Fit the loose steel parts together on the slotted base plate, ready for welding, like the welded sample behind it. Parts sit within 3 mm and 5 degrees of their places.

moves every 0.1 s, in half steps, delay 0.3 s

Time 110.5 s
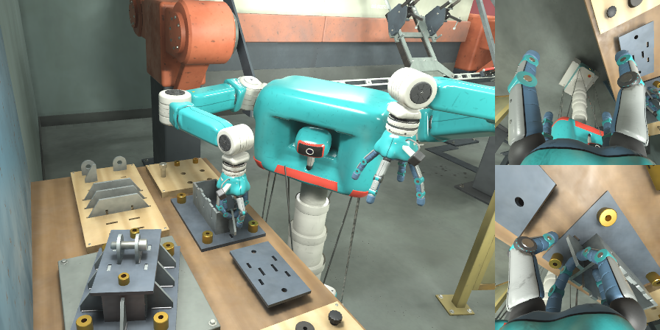C525 R499640469502600499455502589076t500455623i507500620m500545623r492500621e452586526 L579593432500600500431500427126t500573623i573500623m500427623r427500623e649552446

R502508502
R502508502
R500506502
R500502502
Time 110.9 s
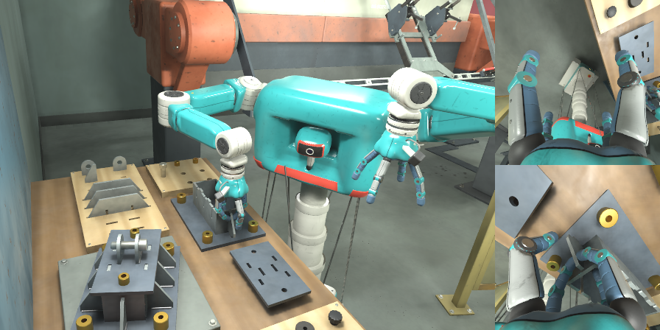C525 R498643469503600499455503589076t500455623i507500620m500545623r492500621e451587527 L579593432500600500431500427126t500573623i573500623m500427623r427500623e649552446

hold
hold
Ri506500500r494500500
hold
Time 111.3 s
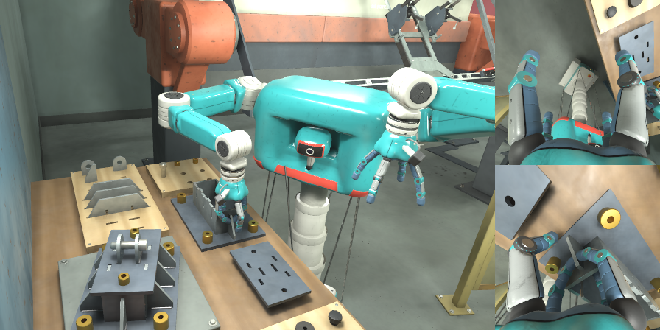C525 R498644469503600498455503589076t500455623i507500620m500545623r492500621e451588527 L579593432500600500431500427126t500573623i573500623m500427623r427500623e649552446

Ri506500500r494500500
Ri506500500r494500500
R502498500i509500502r493500501
Ri506500503r495500502
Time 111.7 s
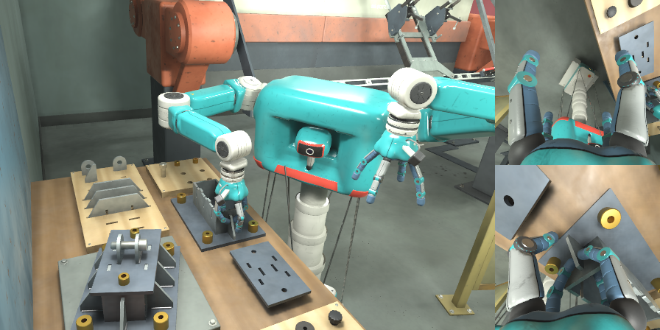C525 R498645469503600499455503589076t500455623i510500620m500545623r488500620e451589527 L579593432500600500431500427126t500573623i573500623m500427623r427500623e649552446

hold
hold
R500496502r501500501
Rr501500501
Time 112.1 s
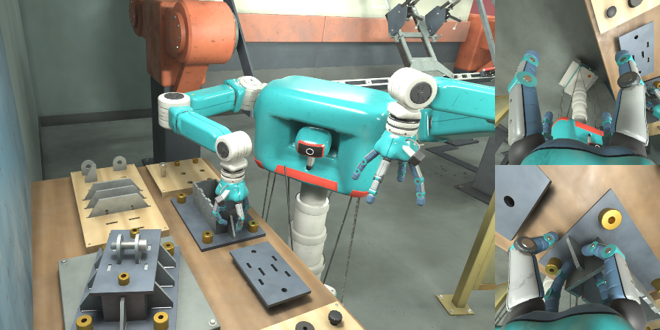C525 R499645469503600499455503589076t500455623i519500622m500545623r481500622e451589527 L579593432500600500431500427126t500573623i573500623m500427623r427500623e649552446

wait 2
R500468502
R498440502
R491428509500490500500
R477432516500478500500
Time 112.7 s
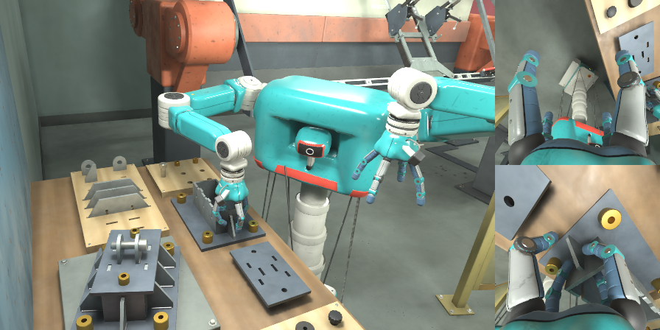C525 R498645469503600499455503589076t500455623i519500623m500545623r482500623e451589527 L579593432500600500431500427126t500573623i573500623m500427623r427500623e649552446

R449446529500470500500
R424462542500466500500
R411480551500464502500
R407492553500462502500
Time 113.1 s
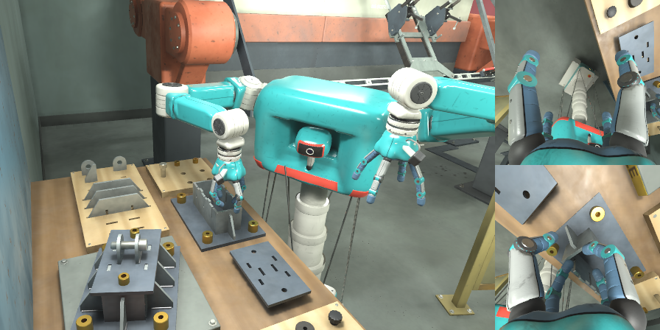C525 R494630471503600498445503584076t500455623i519500623m500545623r482500623e449581529 L579593432500600500431500427126t500573623i573500623m500427623r427500623e649552446

R407500551502464500500
R407500551502464500500
R409498551500464502500
R409498551500464502500
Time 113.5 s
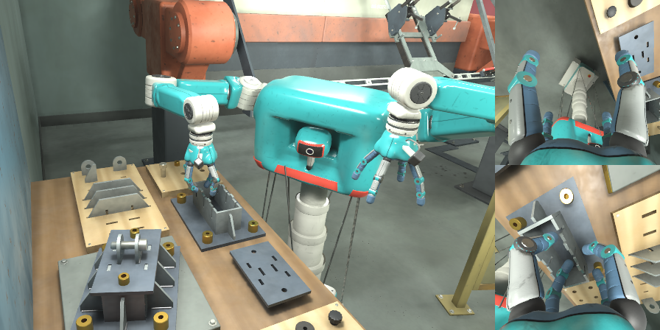C525 R474626482503600499424503565076t500455623i519500623m500545623r482500623e438579544 L579593432500600500431500427126t500573623i573500623m500427623r427500623e649552446

R407500551500462500500
R407500551500462500500
R407500551500464502500e489490567
R407498551500464502500
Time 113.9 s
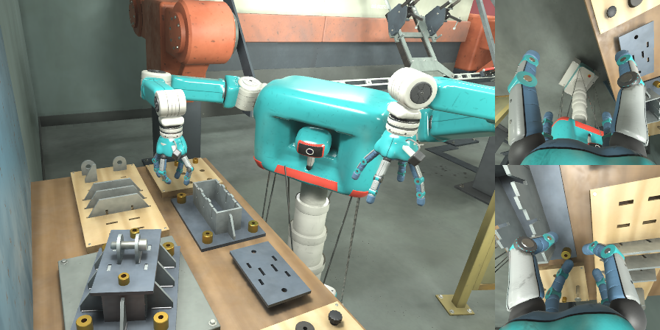C525 R453627493502600500409502542076t500455623i519500623m500545623r482500623e431580560 L579593432500600500431500427126t500573623i573500623m500427623r427500623e649552446

R407498551500462500500
R405500552500462500500
R405500552500464502500
R407498551498464502500
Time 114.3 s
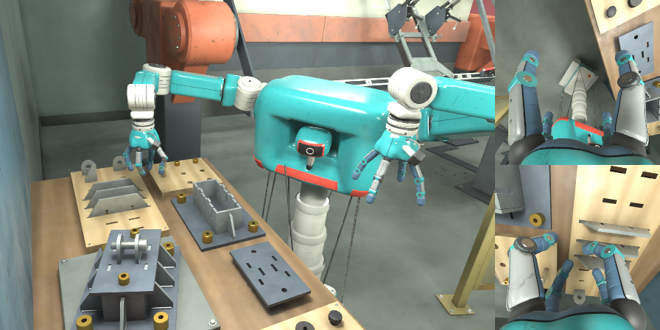C525 R432627504502600500401502515076t500455623i519500623m500545623r482500623e428578575 L579593432500600500431500427126t500573623i573500623m500427623r427500623e649552446

R406496549498462502500
R407498551500462502500
R407502551500464502500
R410504549500464502500
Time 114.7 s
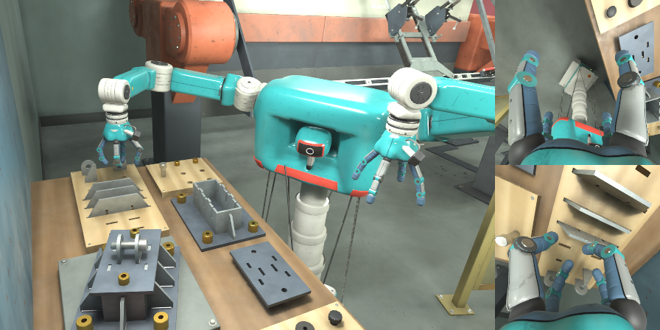C525 R413628514502600500400502491076t500455623i519500623m500545623r482500623e428578585 L579593432500600500431500427126t500573623i573500623m500427623r427500623e649552446

R428510539500470502500
R450518527500480502500
R475518515500490502500
R494512505
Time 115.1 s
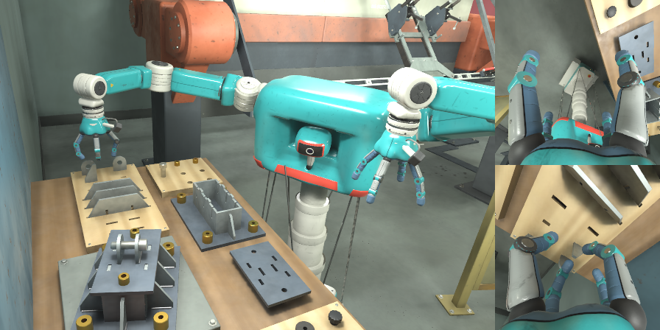C525 R390629526501600500408501461076t500455623i519500623m500545623r482500623e428579588 L579593432500600500431500427126t500573623i573500623m500427623r427500623e649552446

R502506502
hold
R500498500
hold
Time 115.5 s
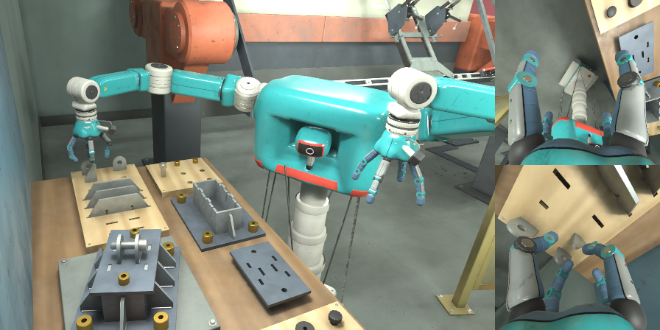C525 R386633528501600500411500455076t500455623i519500623m500545623r482500623e428580588 L579593432500600500431500427126t500573623i573500623m500427623r427500623e649552446

hold
hold
R500512500
R500526500
R500530500
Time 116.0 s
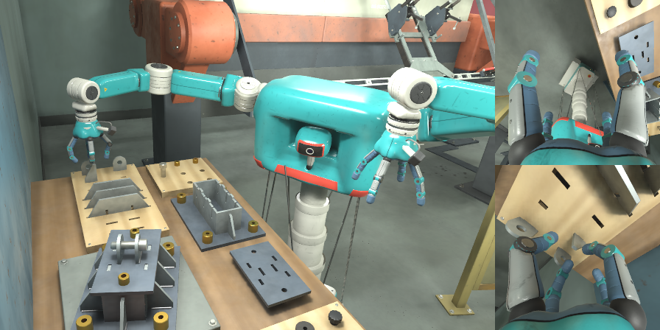C525 R385633528500600500410500455076t500455623i519500623m500545623r482500623e428581588 L579593432500600500431500427126t500573623i573500623m500427623r427500623e649552446

R500528500
R500524502
R500516502
R500506502500498500500
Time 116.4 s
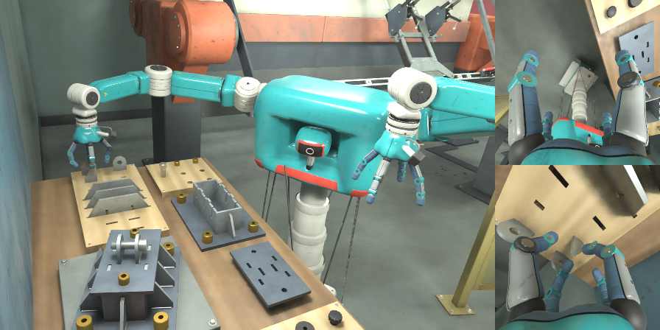C525 R385638528501600500410500455076t500455623i519500623m500545623r482500623e427582587 L579593432500600500431500427126t500573623i573500623m500427623r427500623e649552446

hold
hold
Ri494500500r506500500
Ri490500497r511500496
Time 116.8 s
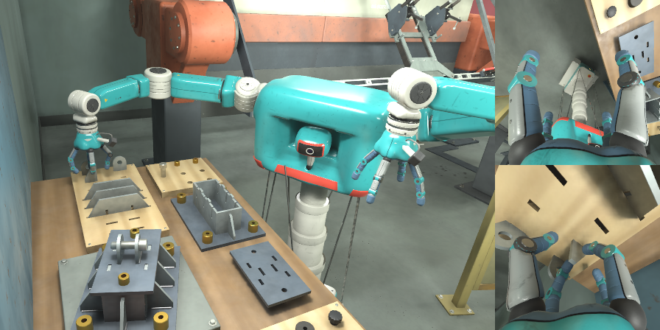C525 R385642528501600500411500455076t500455623i519500623m500545623r482500623e427584587 L579593432500600500431500427126t500573623i573500623m500427623r427500623e649552446

Ri490500497r511500496
Ri489500496r512500495
Ri490500496r510500495
Ri490500495r510500495
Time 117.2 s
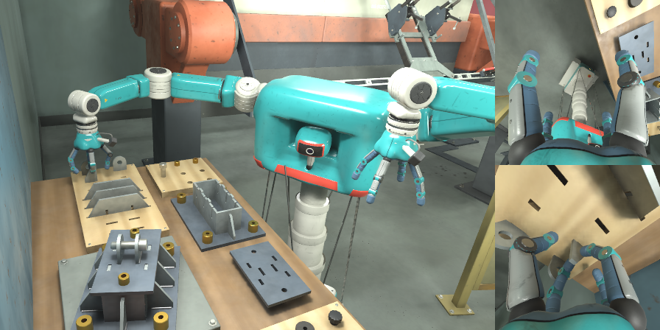C525 R385642528501600500411501455076t500455623i513500622m500545623r488500622e427584587 L579593432500600500431500427126t500573623i573500623m500427623r427500623e649552446

Ri490500495r511500494
hold
hold
R502484500i490500494
R502470500500502500500r510500494
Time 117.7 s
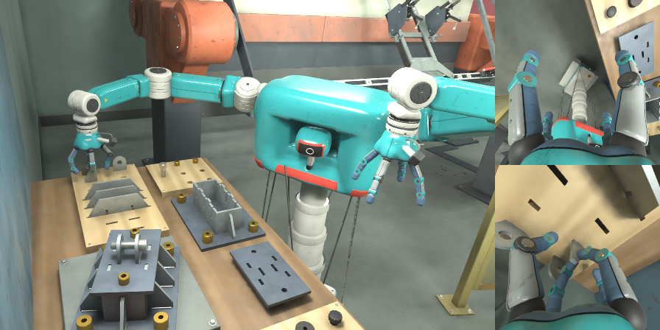C525 R385642528501600500411501455076t500455623i508500621m500545623r493500620e427584587 L579593432500600500431500427126t500573623i573500623m500427623r427500623e649552446

R506456501500512500500
R512444501500522500500
R528440497500530500500
R548442495500534500500
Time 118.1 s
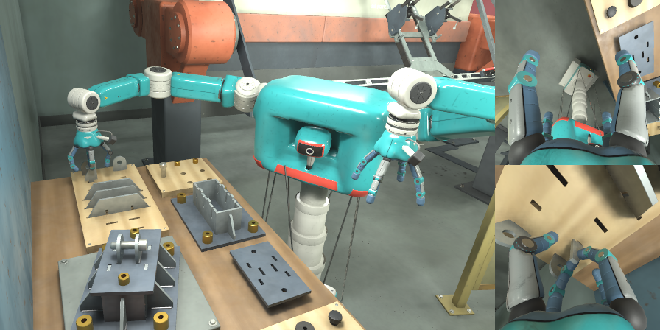C525 R385640528501600500411501455076t500455623i508500621m500545623r494500620e427583587 L579593432500600500431500427126t500573623i573500623m500427623r427500623e649552446

R564458494500536500500
R576474493500536500500e507476525
R582488492500536498500
R582496492498538498500
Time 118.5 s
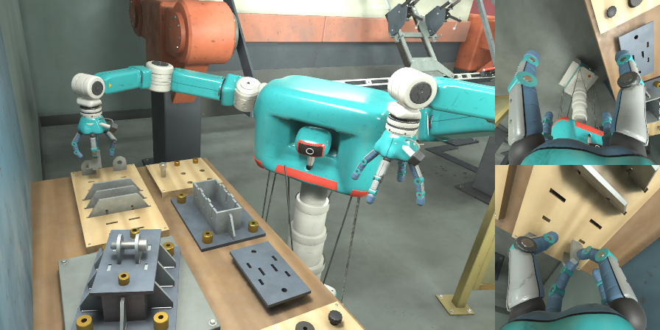C525 R390629527501600500404501472076t500455623i508500621m500545623r494500620e428578590 L579593432500600500431500427126t500573623i573500623m500427623r427500623e649552446

R580500492500538498500
R582500492500536498500
R581500490500536500500
R581500490500538500500
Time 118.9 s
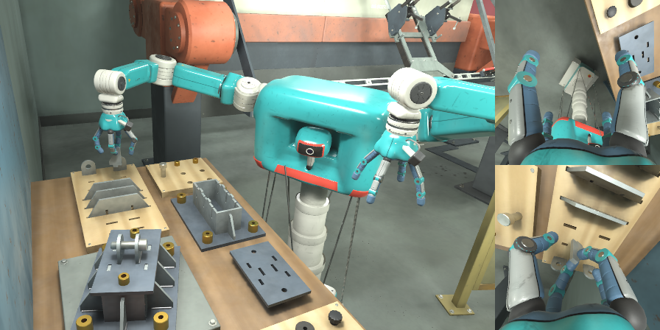C525 R408625525500600500400500503076t500455623i508500621m500545623r494500620e429574595 L579593432500600500431500427126t500573623i573500623m500427623r427500623e649552446

R581498490500538498500
R581498490500536498500
R581500490500536500500
R581500490500536500500
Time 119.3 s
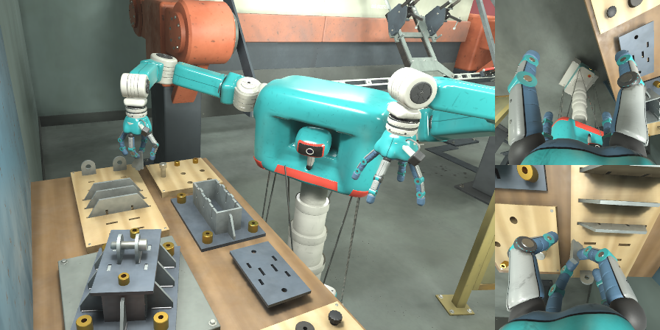C525 R426625523500600500405500530076t500455623i508500621m500545623r494500620e429573596 L579593432500600500431500427126t500573623i573500623m500427623r427500623e649552446

R580500492500538500500
R580500492500538500500e497496470
R579500490500536500500
R581502490500536500500
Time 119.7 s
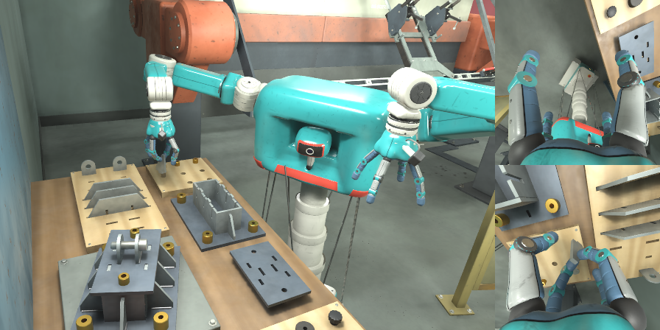C525 R442626521500600500415500552076t500455623i508500621m500545623r494500620e429574592 L579593432500600500431500427126t500573623i573500623m500427623r427500623e649552446

R580510492500538500500
R574518493500536498500
R552526495500528498500
R530532497500520500500
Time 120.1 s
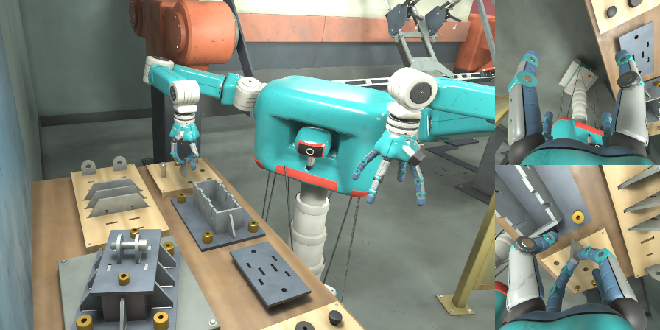C525 R460626519500600500432500574076t500455623i508500621m500545623r494500620e428574583 L579593432500600500431500427126t500573623i573500623m500427623r427500623e649552446

R514526501500512500500
R504514502
R500506502
hold
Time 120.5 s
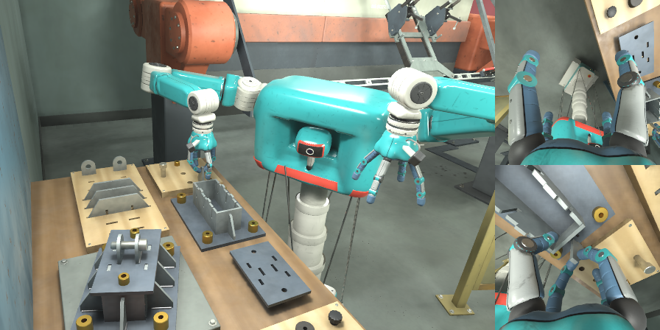C525 R474633517500600500453500588076t500455623i508500621m500545623r494500620e428578574 L579593432500600500431500427126t500573623i573500623m500427623r427500623e649552446

R500498500
hold
hold
hold
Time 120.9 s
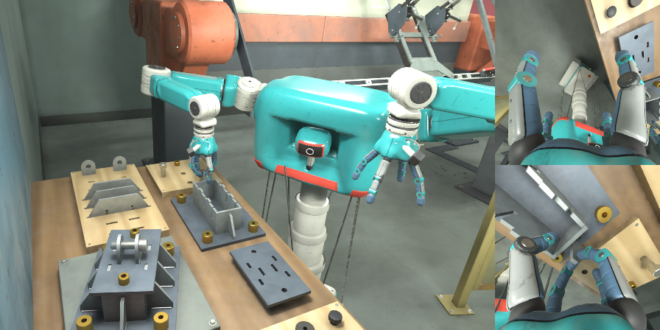C525 R474635517500600500455500589076t500455623i508500621m500545623r494500620e428579573 L579593432500600500431500427126t500573623i573500623m500427623r427500623e649552446

R502500498500500504500
R504504496501498506500
R505504493501498506500
R504506496
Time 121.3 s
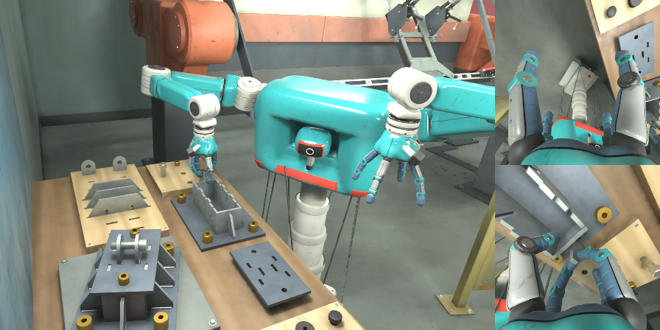C525 R474635517500600500455500589076t500455623i508500621m500545623r494500620e428579573 L579593432500600500431500427126t500573623i573500623m500427623r427500623e649552446

R502508500
R500508502
R500508502
R502508502
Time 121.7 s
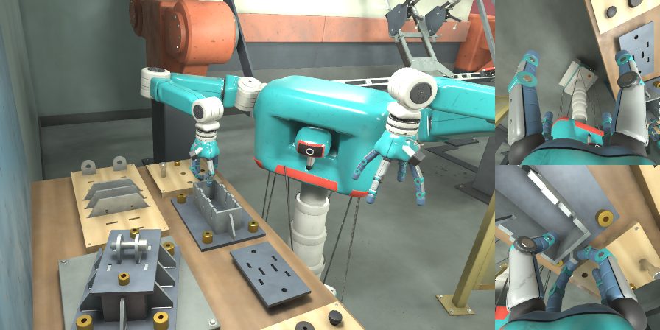C525 R475637516497600500454498589076t500455623i508500621m500545623r494500620e429580570 L579593432500600500431500427126t500573623i573500623m500427623r427500623e649552446

R502508502
R500508500
R500508500
R500508502
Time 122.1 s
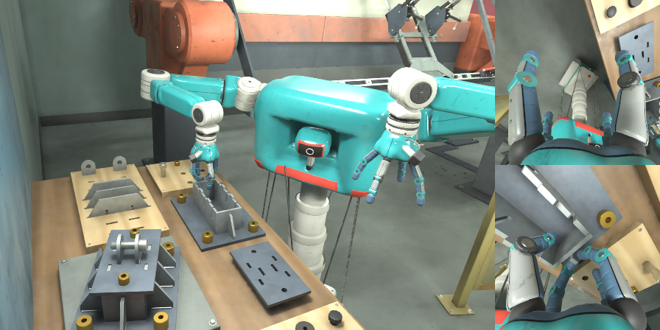C525 R475640516497600500454498589076t500455623i508500621m500545623r494500620e429582570 L579593432500600500431500427126t500573623i573500623m500427623r427500623e649552446

R502508502
R502508502
R500508500
R500506500
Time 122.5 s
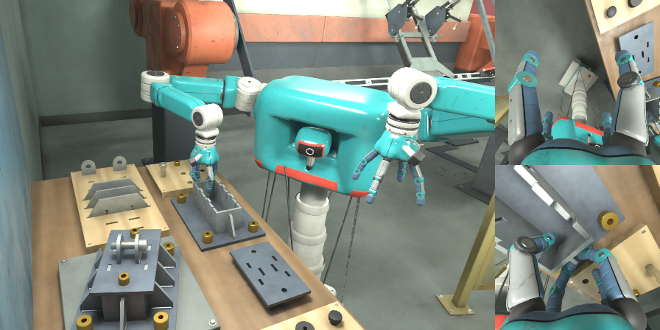C525 R475642516497600500454498589076t500455623i508500621m500545623r494500620e428583570 L579593432500600500431500427126t500573623i573500623m500427623r427500623e649552446

R502504502
R502500502
hold
hold
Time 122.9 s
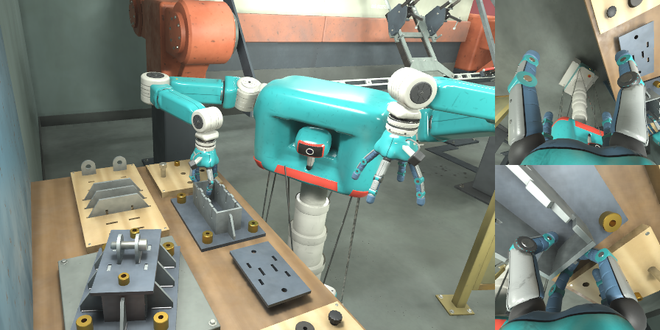C525 R475644515497600500454498589076t500455623i508500621m500545623r494500620e428584570 L579593432500600500431500427126t500573623i573500623m500427623r427500623e649552446

Ri506500500r494500500
hold
Ri506500500r494500500
Ri506500500r494500500
Ri507500501r491500502
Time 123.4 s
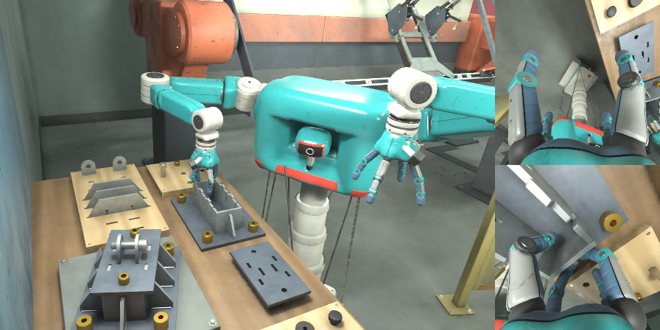C525 R475644516497600500454498589076t500455623i510500620m500545623r492500620e428584569 L579593432500600500431500427126t500573623i573500623m500427623r427500623e649552446

Ri505500502r494500503
Ri502500502
hold
Ri499500501
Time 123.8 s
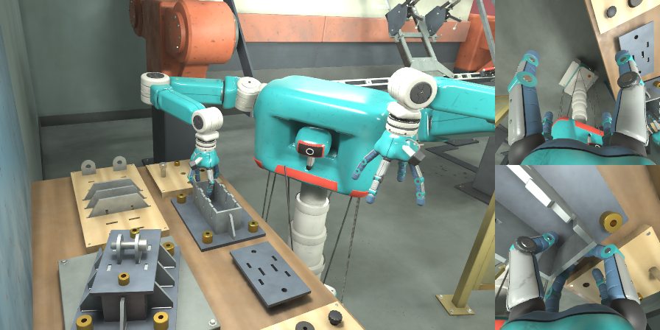C525 R475644516497600500454498589076t500455623i516500621m500545623r485500620e428585569 L579593432500600500431500427126t500573623i573500623m500427623r427500623e649552446

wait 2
R500470500t500508500i502500500m500492500r498500500
R500440500t500512500m500488500
R492430497500490500500t500512500m500488500e501458510
R477436490500480500500t500512500m500488500
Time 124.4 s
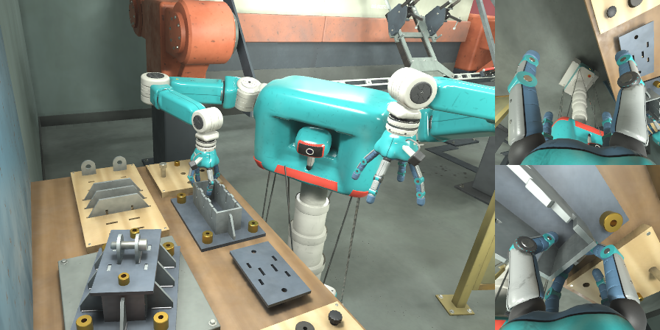C525 R475644516497600501454498589076t500455623i518500623m500545623r481500623e428585569 L579593432500600500431500427126t500573623i573500623m500427623r427500623e649552446

R451450475500474498500t500512500m500488500
R428466463502470498500t500511500m500488500
R415484458500468498500t500505498i491500497m500491497r509500497
R411498457500466500500t500502500i500500501m500497499r500500501
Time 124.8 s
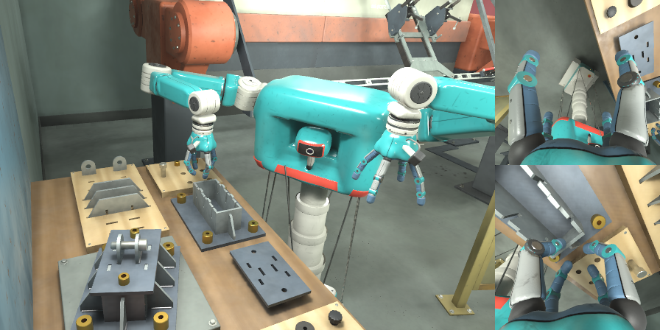C525 R471630513497600500445498584047t500471623i520500623m500531623r480500623e429577571 L579593432500600500431500427126t500573623i573500623m500427623r427500623e649552446

R411504455500466500500t500505498i493500497m500492497r507500497
R411504455500466500500t500512495i486500492m500484493r514500492
R411504455500468500500t500500501i501500500m500500501r500500499
R413504454500468500500t500502500i496500499m500496499r504500499
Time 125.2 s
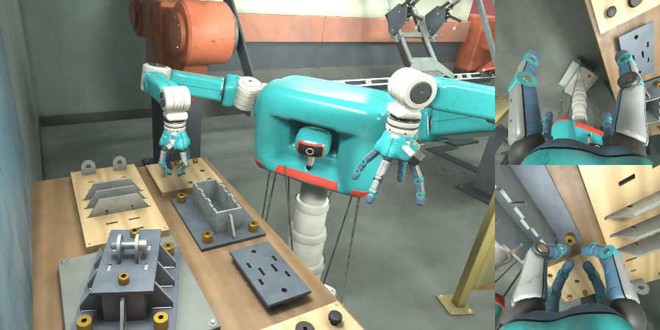C525 R452628504499600500427499568030t500478622i517500622m500521622r483500622e429577573 L579593432500600500431500427126t500573623i573500623m500427623r427500623e649552446

R413506456498466500500t500494503i511500505m500508504r489500505
R415510458498468500500t500497502
R432516467500474500500r492500503
R453518476500480500500
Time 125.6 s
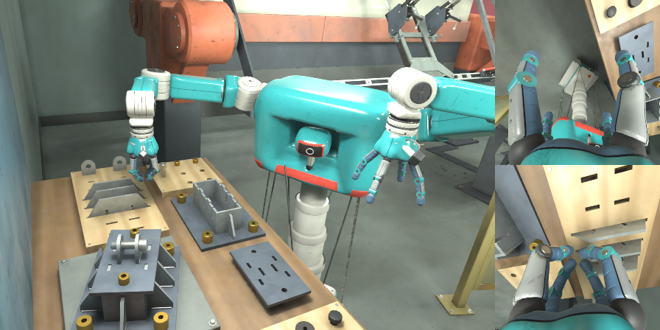C525 R433630493500600500412500548018t500483621i512500620m500514620r489500620e429580567 L579593432500600500431500427126t500573623i573500623m500427623r427500623e649552446

R477516488
R494512499
R500506502
hold
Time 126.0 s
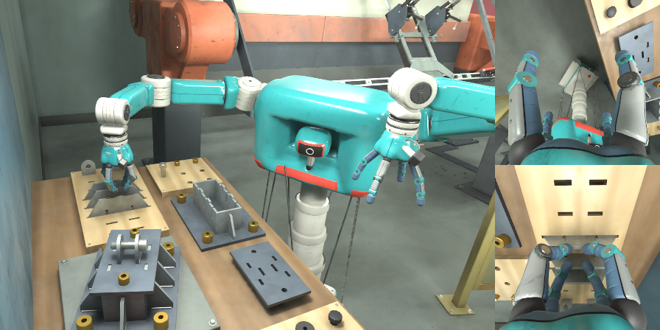C525 R419634486501600500405501532026t500480623i519500623m500520623r480500623e431583558 L579593432500600500431500427126t500573623i573500623m500427623r427500623e649552446

hold
hold
R500508500
R500518500
R500522502
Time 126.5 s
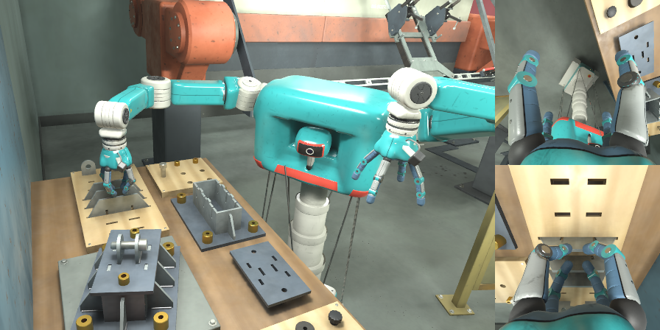C525 R419636486501600500405501532026t500480623i520500623m500520623r480500623e431584558 L579593432500600500431500427126t500573623i573500623m500427623r427500623e649552446

R500520502
R502514500
R502508500
R500504502
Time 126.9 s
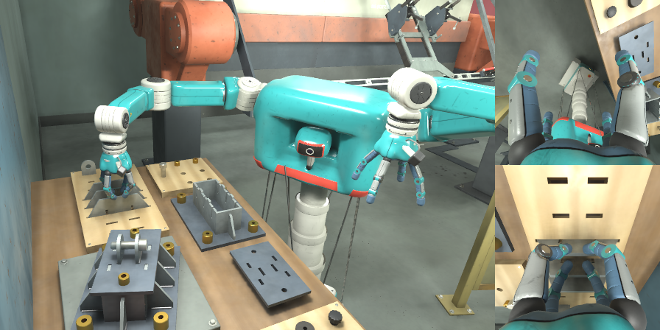C525 R419639486501600500405501532026t500480623i520500623m500520623r480500623e431586558 L579593432500600500431500427126t500573623i573500623m500427623r427500623e649552446

hold
hold
hold
Rt500506499i495500500m500496500r504500500
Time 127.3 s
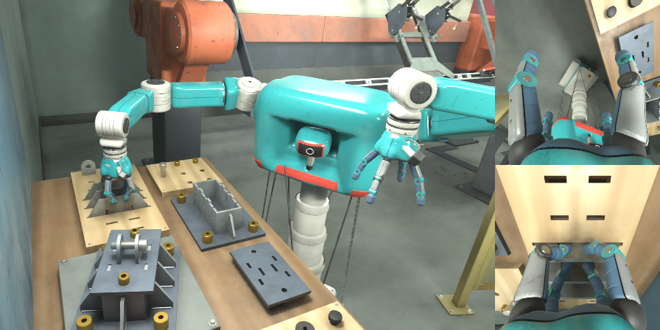C525 R419642486501600500405501532026t500480623i520500623m500520623r480500623e431587558 L579593432500600500431500427126t500573623i573500623m500427623r427500623e649552446

hold
Rt500505500i495500500r505500500
Rt500504500i495500500m500496500r505500500
Rt500504500i495500500m500496500r505500500
Rt500504500i495500500m500496500r505500500
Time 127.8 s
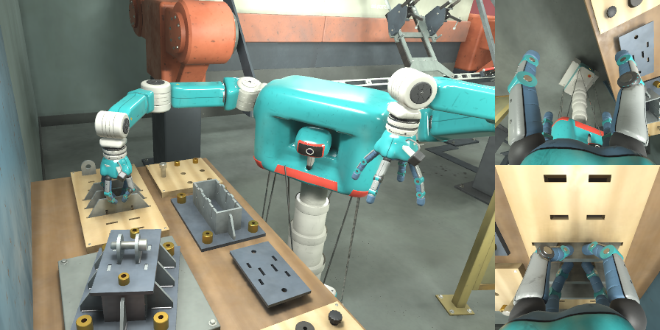C525 R419642486501600500405501532022t500483623i518500623m500518623r482500623e431587558 L579593432500600500431500427126t500573623i573500623m500427623r427500623e649552446

Rt500504500i494500500m500496500r505500500
Rt500499500i496500500m500498500r500500499
Rt500508495i487500492m500488493r514500492
Rt500517489i475500482m500476484r526500482
